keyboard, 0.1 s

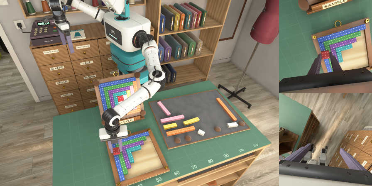R -468 595 1097, 0 100 0, -60 0 80, 128. L -124 873 518, 0 100 0, 98 0 18, 34. Base. Camera 939, 0 68 74, 100 0 0

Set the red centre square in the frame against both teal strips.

L> x34 B 0 0 0.2
